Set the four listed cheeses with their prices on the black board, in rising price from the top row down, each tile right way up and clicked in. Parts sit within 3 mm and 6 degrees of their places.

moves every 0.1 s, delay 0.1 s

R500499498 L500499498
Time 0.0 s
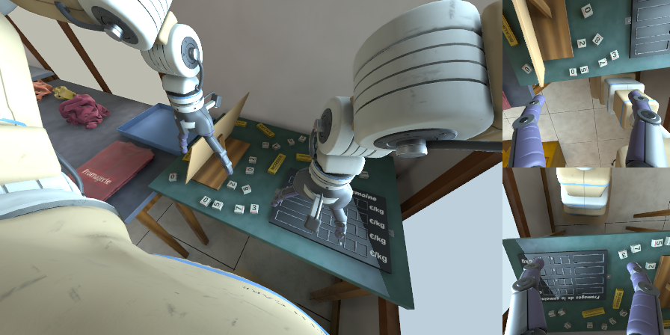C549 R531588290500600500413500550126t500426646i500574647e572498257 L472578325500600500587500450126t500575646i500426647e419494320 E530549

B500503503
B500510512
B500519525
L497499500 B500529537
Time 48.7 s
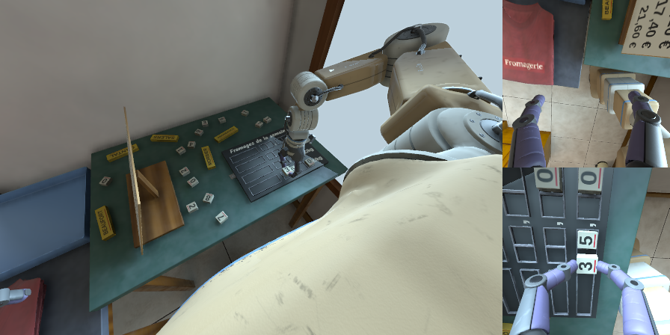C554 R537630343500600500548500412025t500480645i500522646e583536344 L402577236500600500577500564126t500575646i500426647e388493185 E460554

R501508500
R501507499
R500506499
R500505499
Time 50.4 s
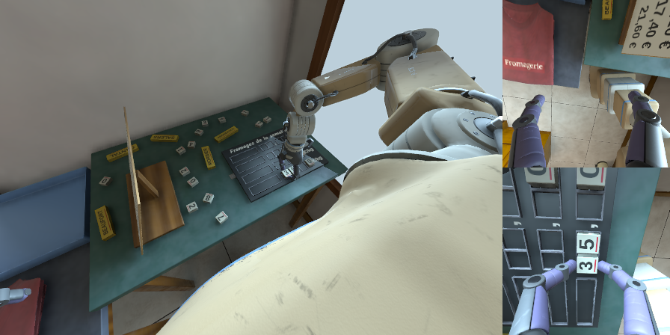C554 R537635343501600499547499412032t500477645i500525646e582538345 L402576237500600500577500564126t500575646i500426647e388493185 E460554

R491480495500503500500t500498500e491488503 Le500500500
R480480492500506500500t500497500i500501500
R465482487500510500500t500497501i500502501
R454486483500514500500t500497501
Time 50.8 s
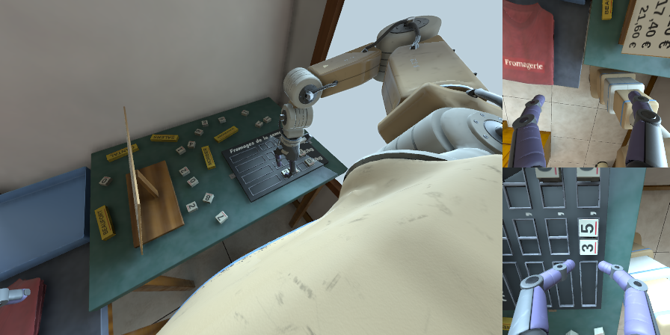C554 R530627341500600500541500409037t500474645i500527646e578533346 L402576237500600500577500564126t500575646i500426647e388493185 E460554

R447491480500516500500
R442493479500517500500
R440496478500517500500e434497499
R441498478500518500500e435498492
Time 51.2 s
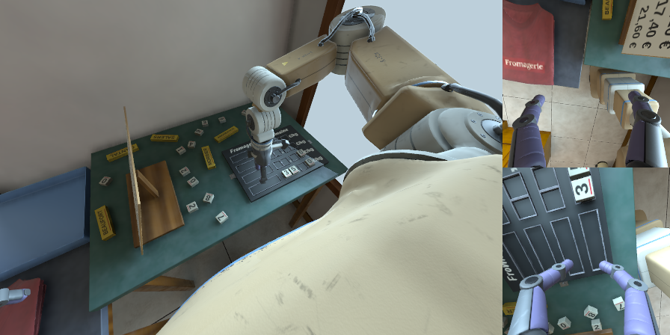C554 R503623332501600500515500401040t500472646i500528647e546530350 L402576236500600500577500564126t500575646i500426647e388493185 E460554

R441501478500518501500e440500487
R443504479500517501500e443499481
R447508481500516501500e448503478
R451510482500515501500
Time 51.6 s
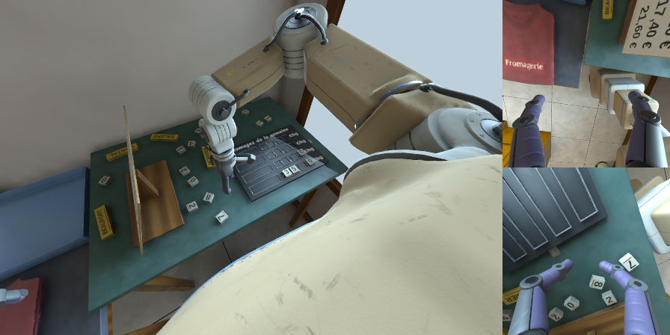C554 R480624324501600499491499400040t500472646i500528647e526529344 L402576236500600500577500564126t500575646i500426647e389492185 E460554

R462512486500512501500
R473512490500509501500
R483509494500505501500
R492505497501503501500
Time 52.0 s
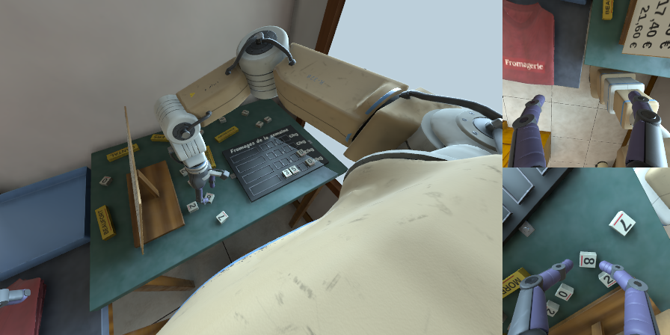C554 R465630318501600499475499403040t500472646i500528647e510535335 L402577236500600500577500564126t500575646i500426647e389493185 E460554

R498502499
hold
hold
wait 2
R503498500
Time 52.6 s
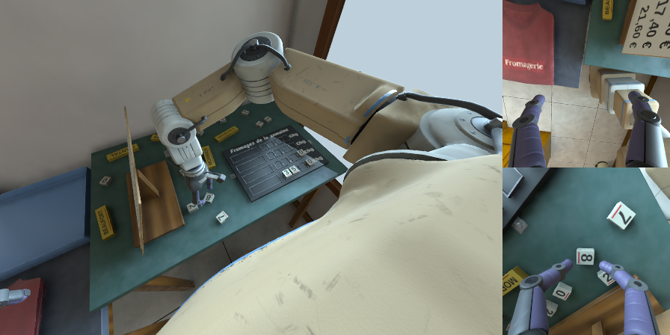C554 R463632318500600500473500404040t500472646i500528647e508537333 L402576236500600500577500564126t500575646i500426647e389493185 E460554

R503499501
R503499501
hold
hold
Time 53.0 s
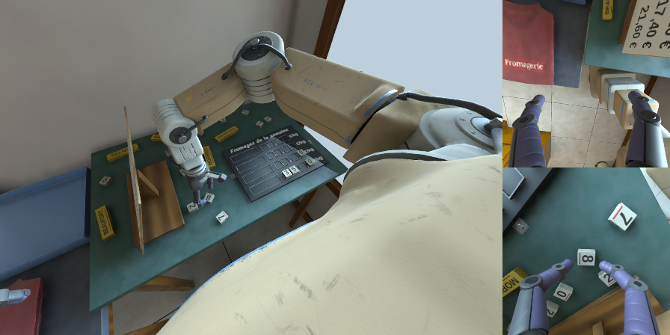C554 R463632318500600500473500404040t500472646i500528647e508537334 L402576236500600500577500564126t500575646i500426647e389493185 E460554

hold
R501507499
R501514499
R502514499
R502509500t500505500i500494500
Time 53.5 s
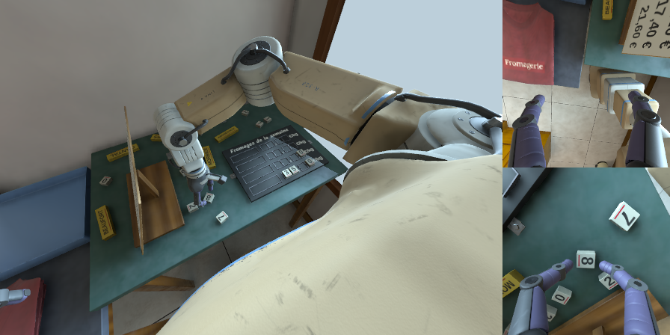C554 R463636318501600500473500404040t500472646i500528647e507540333 L402576236500600500577500564126t500575646i500426647e389493185 E460554

R502505500
R501502500t500505500i500494500
Rt500505500i500494499
Rt500501500i500498499
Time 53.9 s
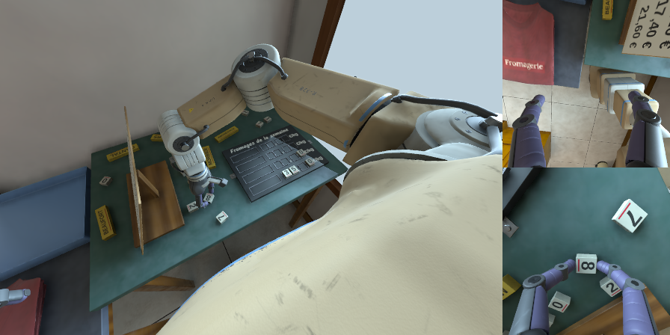C554 R463638318500600500473500404031t500476646i500523647e507541333 L402576236500600500577500564126t500575646i500426647e389493185 E460554

Rt500512496i500481493
Rt500524489i500464482
R502497500t500533482i500454471
R502490500t500532483i500455472
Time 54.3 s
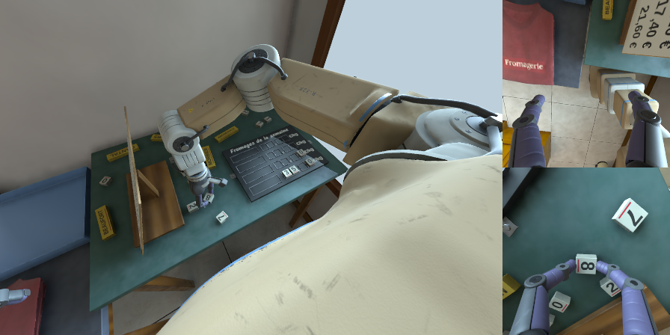C554 R463638318500600500473500404027t500478646i500521646e507541333 L402576236500600500577500564126t500575646i500426647e389493185 E460554

R503481500500501500500
R509475504500508500500
R519473509500517500500i500454472
R531478517499527500500e529481520
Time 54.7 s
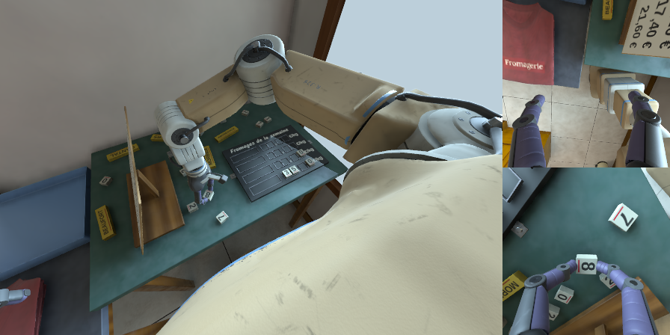C554 R465631319500600500468500405025t500479645i500521646e510537335 L402576236500600500577500564126t500575646i500426647e389493185 E460554

R541485523499536500500e538485522
R548490525500542500500e547492524
R550493526500544500500e549491520
R552495528500546500500e551492516
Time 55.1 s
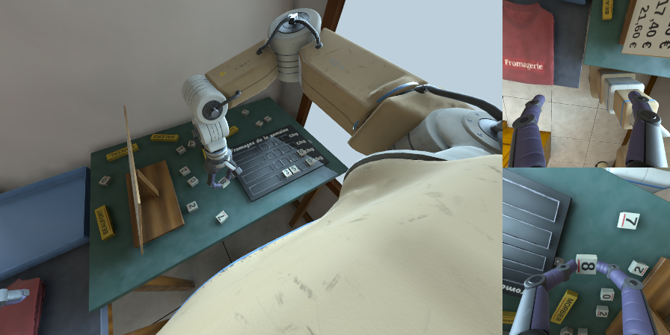C554 R481624328499600500426499433025t500479645i500521646e527530344 L402576236500600500577500564126t500575646i500426647e389493185 E460554

R551497527500545499500
R552499528500546499500
R553500528500546500500
R552502527500545500500
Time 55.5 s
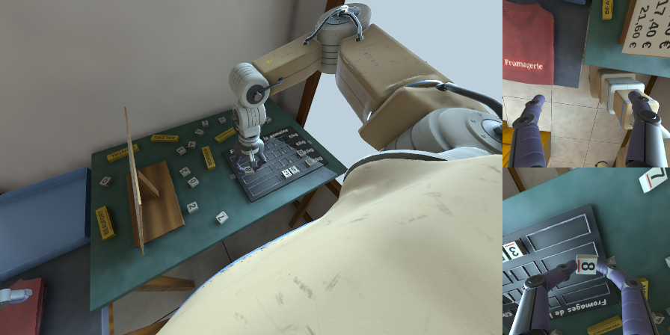C554 R503624340499600500400499496025t500479645i500521646e551530350 L402577236500600500577500564126t500575646i500426647e388493185 E460554

R551504527500545499500
R547507525500543499500
R543509523500540500500e536506490
R535509518501532500500e525504491
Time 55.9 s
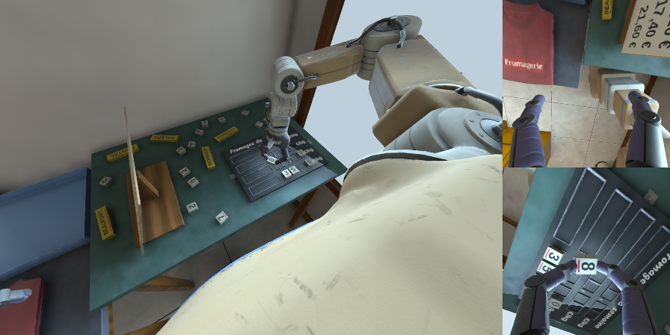C554 R525626352499600500420500560025t500479645i500521646e573534348 L402577236500600500577500564126t500575646i500426647e388493185 E460554

R525508513501524500500
R516505508500516500500
R509503504500508499500
R504500501501503499500
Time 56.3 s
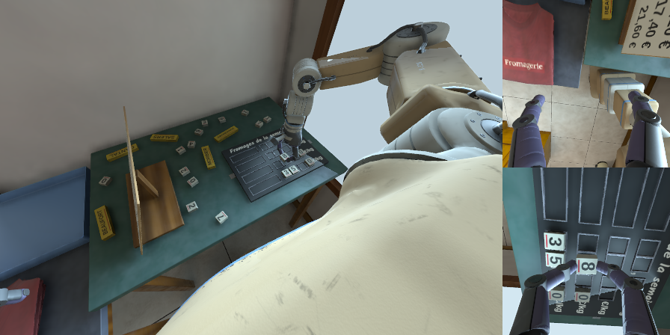C554 R537629359499600500449499586025t500479645i500521646e583535344 L402576236500600500577500564126t500575646i500426647e388493185 E460554

hold
hold
R500499498500500500500
hold
R499503499
